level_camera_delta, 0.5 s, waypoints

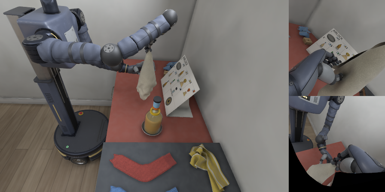R 55 394 803, 0 100 0, -61 0 79, 0, tips 16 55 121, 25 49 125, 5 36 119, -10 43 56, -22 42 51. L 65 593 841, 75 17 -64, -65 0 -76, 31, tips 15 -24 124, 21 -70 126, 4 -70 126, -12 -70 122, -27 -72 109. Base. Camera 1572, 6 69 72, 100 -8 0

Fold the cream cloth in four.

R500500500500500500500t505531478i492478489m498490492r500500500l500500500 L500500500500500500495t500494501i500500500m500500500r500500500l500500500 B500500500
